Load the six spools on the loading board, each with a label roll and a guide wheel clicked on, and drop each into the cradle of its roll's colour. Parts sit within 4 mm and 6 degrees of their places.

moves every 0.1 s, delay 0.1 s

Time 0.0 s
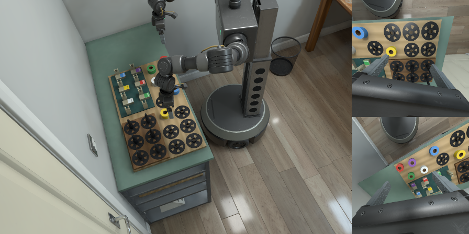C558 R449794569500600500505500400110e497713623 L459817461500600500505500400110e520730456

hold
R500498500 L500498500
R500492500e500492500 L500492500e500492500
R500484500e500484500 L500484500e500484500
R501477501e500478500 L501477501e500478500
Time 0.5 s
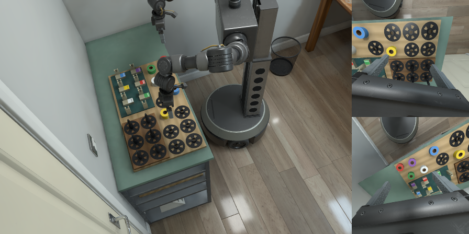C558 R449791569500600500505500400110e497710623 L459814461500600500505500400110e520727457

R501473501e502477500 L501473501e501476502
R500474501e502477500 L500473501e501476501
R500476500e501478500 L500475500e500477501
R500480500e499479500 L500480500e500479500
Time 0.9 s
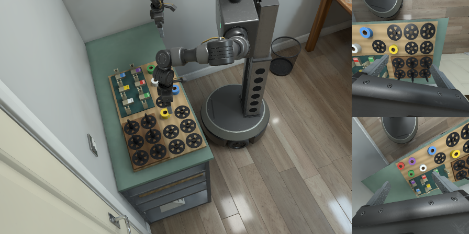C558 R449780569500600500505500400110e498701623 L459803461500600500505500400110e520717457

R500479500e500479500 L500479500e500479500
R500479500e500479500 L500479500e500479500
R500478500e500479500 L500479500e500479500
R500479500e499479500 L500479500e500479500
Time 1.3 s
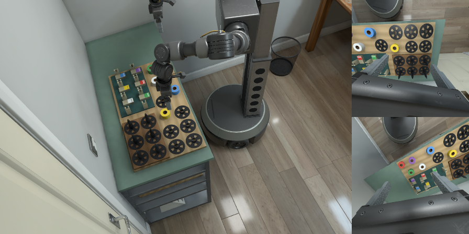C558 R449772569500600500505500400110e498692623 L459795461500600500505500400110e520709457

R500479501e500478500 L500479500e500479500
R500483500e499479500 L500482500e499480498
R500489500e497483500 L500489500e498485497
hold
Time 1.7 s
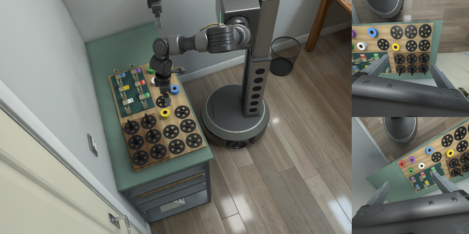C558 R449765569500600500505500400110e498685623 L459788461500600500505500400110e520702457

hold
hold
hold
R501499501 L501499501
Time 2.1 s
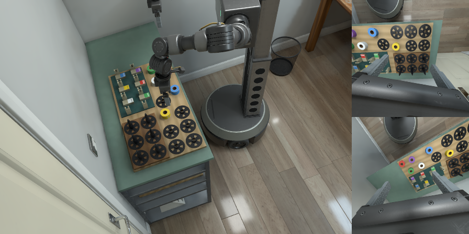C558 R449765569500600500505500400110e497683623 L459788461500600500505500400110e520700456

hold
B500500503
B500500509
B500500517
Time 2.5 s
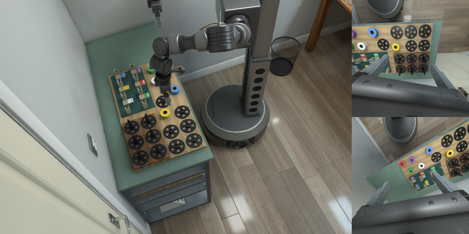C558 R450765568500600500506500400110e497683622 L460788460500600500506500400110e521700456

B500500524
B500500531
R501499499 L502500499 B500500538
B500500544
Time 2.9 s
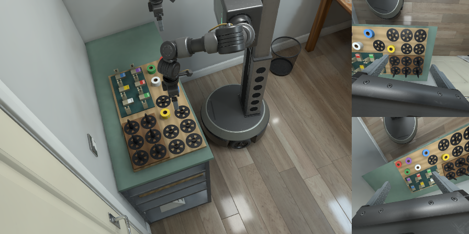C558 R452765558500600500514500401110e494683617 L472788452500600500515500401110e533700453

R501500499 B500500550
B500500556
L501499499 B500500562
B500500566
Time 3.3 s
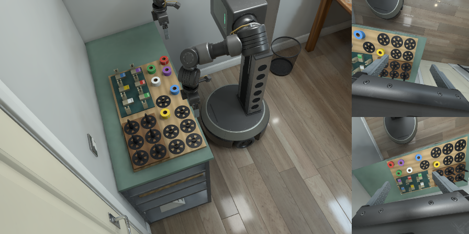C558 R457765543500600500528500404110e491683608 L491788440500600500528500404110e549700450

B500500571
B500500575
B500500578
B500500580
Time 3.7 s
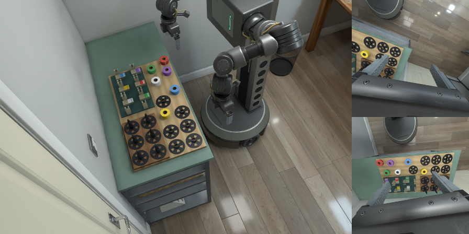C558 R469765522500600500548500412110e489683594 L525788429500600500548500412110e578700451

B500500583
R500499500 B500500586
L501499501 B500500587
B500500587
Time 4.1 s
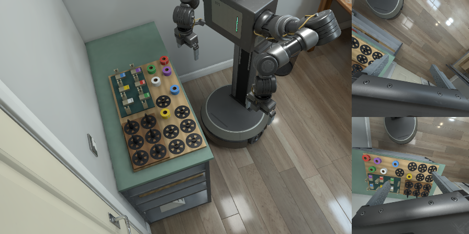C558 R491764499500600500570500428110e491683571 L570788425500600500570500429110e619700462

B500500587
B500500586
B500500584
B500500583
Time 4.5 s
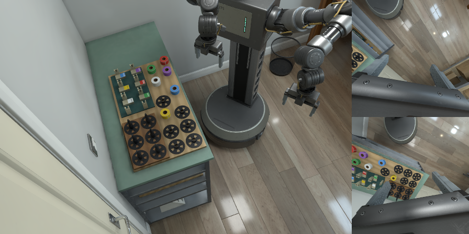C558 R516764484500600500586500448110e498684554 L612788432500600500586500449110e649700481

B500500581
R500500501 B500500577
B500500574
B500500569
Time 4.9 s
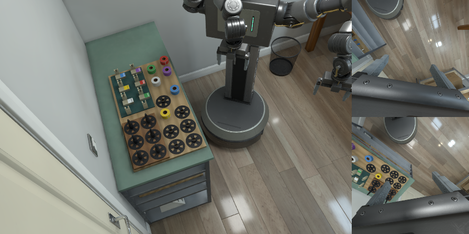C558 R542765477500600500595500469110e508684540 L646788448500600500595500470110e672700504

B500500565
L498500500 B500500560
B500500554
R498500500 B500500549
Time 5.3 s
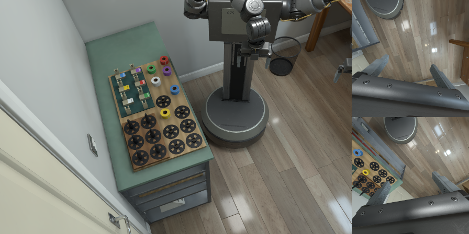C558 R562765475500600500599500487110e517683531 L670788465500600500599500487110e685700525

B500500542
B500500536
L499499500 B500500529
B500500522
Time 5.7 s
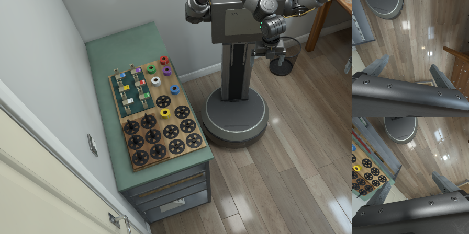C558 R573765475500600500600500497110e522683527 L682788477500600500600500497110e691700536

L499499499 B500500515
R498500500 L498500498 B500500507
L498500499 B503500502
B512500500
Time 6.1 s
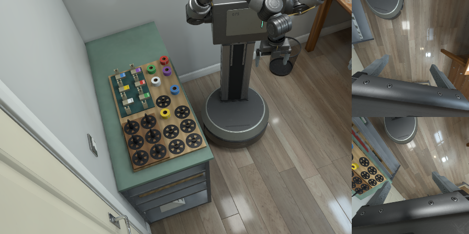C558 R577765476500600500600500501110e525683525 L686788481500600500600500501110e693700541

B524500499
B535500499
B545500499
B554500500
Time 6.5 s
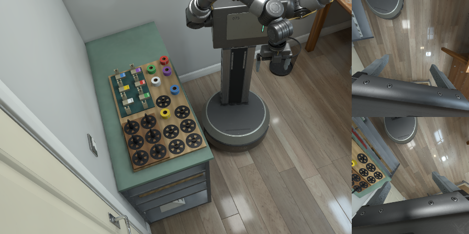C558 R577764466500600500600500501110e525683517 L686787470500600500600500501110e693700533

B561500500
B565500500
B567500500
B567500500
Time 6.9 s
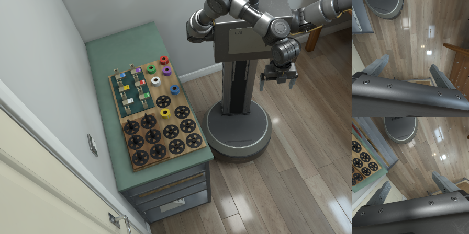C558 R577764435500600500600500501110e526683485 L686788440500600500600500501110e693700501

R500500499 B564500500
B560500500
B554500500
B544500500
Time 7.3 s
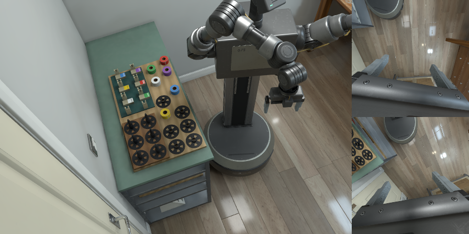C558 R578765409500600500600500501110e526683459 L686788414500600500600500501110e693700475

B534500500
B522500500
B511500500
B503500496
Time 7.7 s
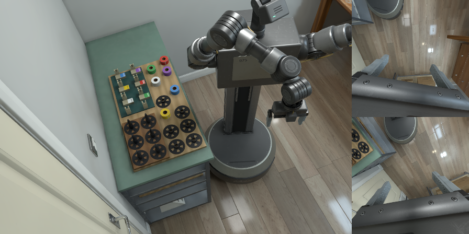C558 R578765398500600500600500501110e526683449 L686788403500600500600500501110e693700465

B499500488
B499500477
L498500498 B500500466
R497501497 B500500456
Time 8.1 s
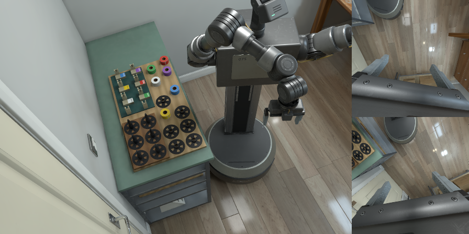C558 R571764399500600500600500495110e522683451 L680788397500600500600500495110e690700457

B500500447
L498499500 B500500440
B500500433
R499499502 L499499501 B500500428
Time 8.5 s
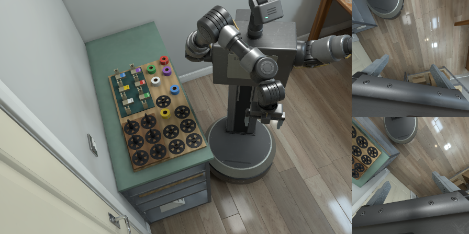C558 R551765399500600500597500478110e512683459 L658788378500600500598500478110e679700436

B500500424
L499500499 B500500419
B500500418
B500500418
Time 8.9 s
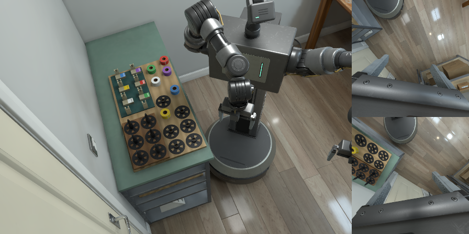C558 R528765403500600500591500458110e504683469 L629788361500600500591500459110e664700417

B500500419
B500500422
B500500425
B500500430
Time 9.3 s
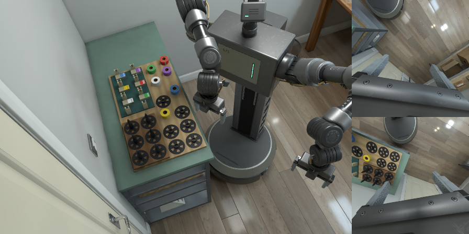C558 R501765416500600500577500436110e493683487 L587788350500600500577500436110e632700392

B500500437
B500500445
B500500452
L502500501 B500500462
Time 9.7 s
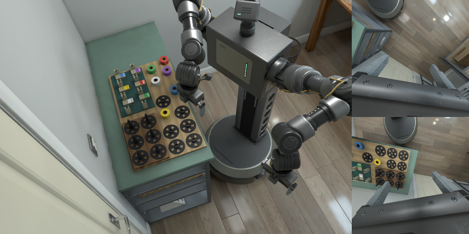C558 R485765428500600500565500424110e490683500 L559788348500600500565500424110e610700382

B500500473
R501500499 L502500500 B500500483
R502500498 L503500499
R502500499
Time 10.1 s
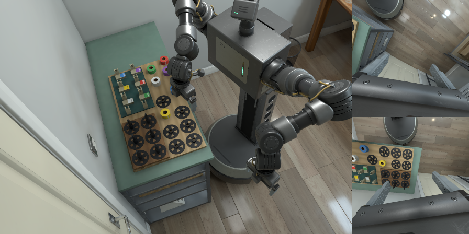C558 R481765432500600500561500420110e490683504 L550788348500600500561500421110e603700379

L501500500
hold
hold
hold
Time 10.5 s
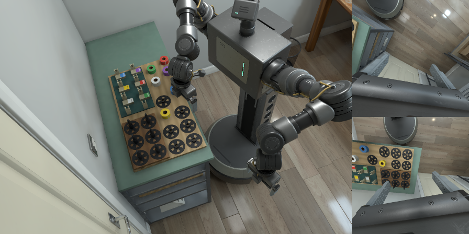C558 R481765432500600500561500421110e490683503 L551788348500600500561500421110e603700379

R496506509500503499500
R492513518500506498500
R486521530499510497500
R482526538499513496500
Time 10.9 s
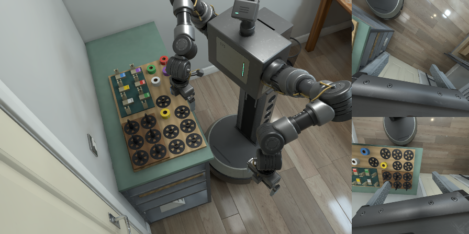C558 R479769438502600500555499416110e484682508 L551788348500600500561500421110e604700379

R480530544499515495500e452504530
R479532545500516495500e448509531
R479532545500516495500e445515533
R480532544500515495492e449518534
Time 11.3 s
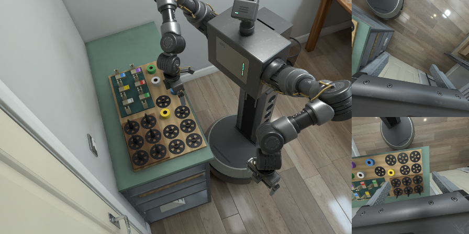C558 R470782456509600497535495406110e463686520 L550788348500600500561500421110e604700379

R480532545499515495500e448523537
R479531545499515495487e451527538
R479531544500515495500e452533540
R479532545500516495495e455538543
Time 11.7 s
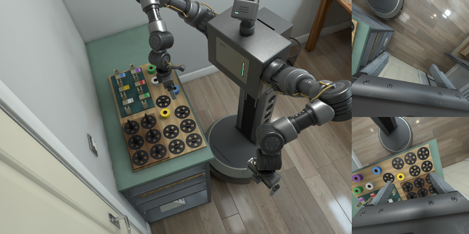C558 R461795474515599494513492401097e442697536 L551788348500600500561500421110e604700379

R480531543500515496500e459541546
R480531543500515496494e464543549
R480531544500515496500e470546552
R479531544500516495495e477546555
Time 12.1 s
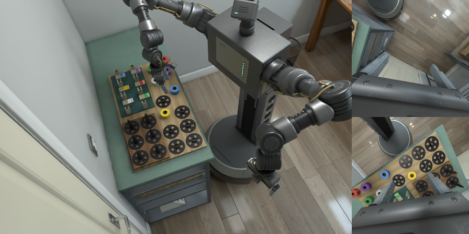C558 R453808492520597489491491401086e427715556 L550788348500600500561500421110e604700379

R479531544499515495500e484548557
R479532544499515495495e491548559
R479532545500515496500e498548558
R479531544500515496495e505545555
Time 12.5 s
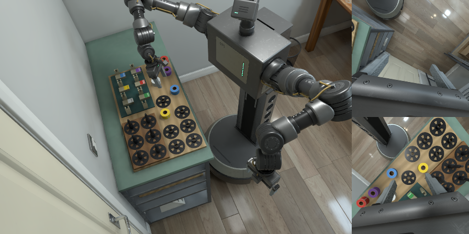C558 R444821510524596483469491405076e422734580 L550788348500600500561500421110e604700379

R480531544500515496500e511544554
R480531544500516496500e516541552
R479532544500516495500
R478531543499515495500
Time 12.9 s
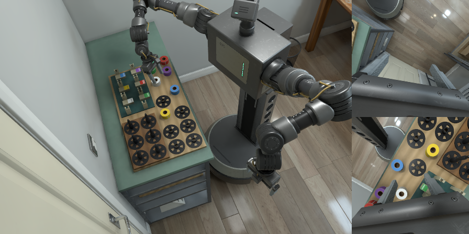C558 R437832526526594478451493413071e426748597 L551788348500600500561500421110e604701379

R479532543500515496500
R479531543500515496500
R481533541500515496500
R484534535500515496500
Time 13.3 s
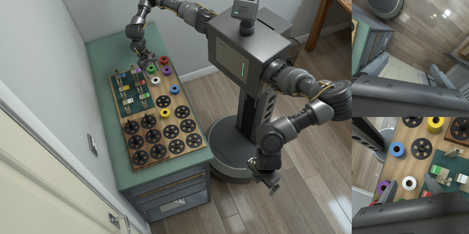C558 R428846543527592472433497426071e435758612 L550788348500600500561500421110e604700379

R492530519500512497500
R499524505500509498500
R502514498500505499500
R501506498
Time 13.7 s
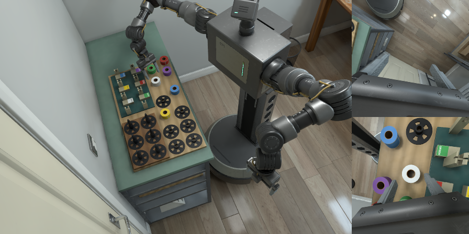C558 R425857550527591468422500437071e439763617 L550788349500600500561500421110e604700379

R500501499
hold
hold
hold
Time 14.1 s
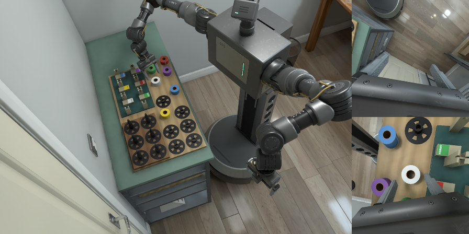C558 R425858550526591467422500438071e438763616 L550788348500600500561500421110e604700379

hold
R502506497500501500500
R503512495e496506495
R505518493
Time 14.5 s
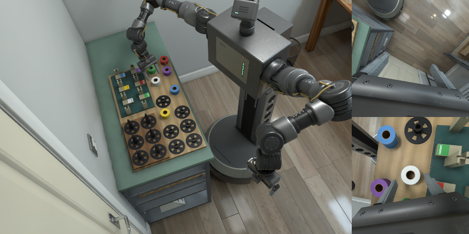C558 R426859549526591467421500438071e438763616 L551788348500600500561500421110e603700379

R505520492499500500500
R505518493
R504514495
R503508497
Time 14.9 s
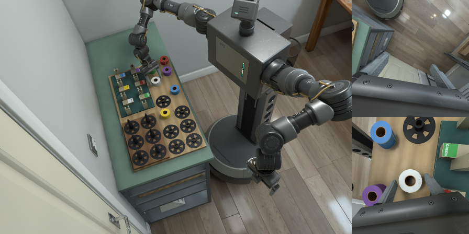C558 R428867546526591467421500438071e435766613 L550788348500600500561500421110e604701379

R501503499
hold
R500499500500500500481
hold
R500500500
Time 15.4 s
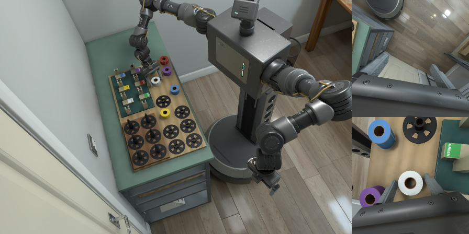C558 R428868546526591466421500438069e435766612 L550788348500600500561500421110e604701379

hold
hold
hold
R500490500500501500496
R499479497
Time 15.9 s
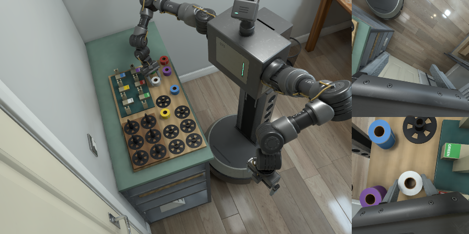C558 R428868546526591466421500438055e435766612 L551788348500600500561500421110e604701379

R498473483500503500500
R497473466500505500500
R495476453500507500500
R493478448500507499500
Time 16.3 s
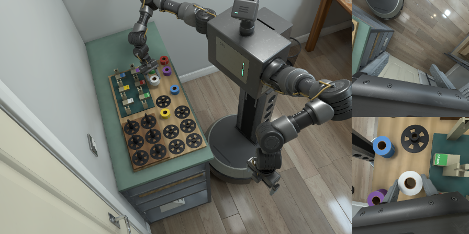C558 R427858537524591465418499443055e432764609 L551788349500600500561500421110e604700379

R493480446500507499500
R494480447500507500500e477490464
R494480447499507501500e480489462
R495480447499507500500
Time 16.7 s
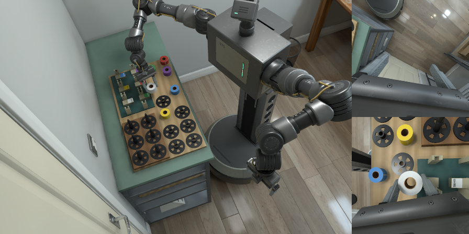C558 R424850515521591463413500451055e423760594 L550788348500600500561500421110e603700379

R494481447499507500500
R493481447500507500500
R493480447500506500500
R494480447500506500500
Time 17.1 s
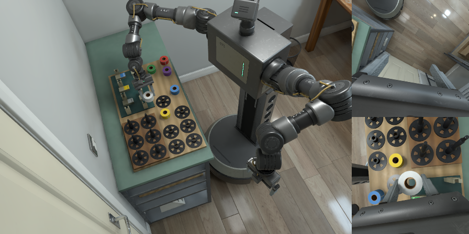C558 R422843496517590461409500459055e418758581 L550788348500600500561500421110e603700379

R495481449499507500500
R495484453499506501500e495489459
R497497469500504501500
R498509485
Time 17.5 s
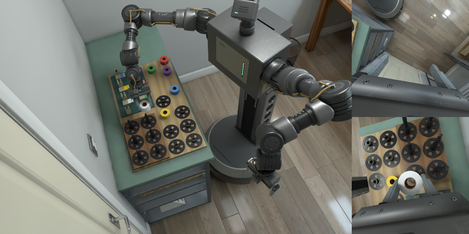C558 R420835475514590459406500467055e415754563 L550788348500600500561500421110e603700379

R499512498
R499506501
hold
hold
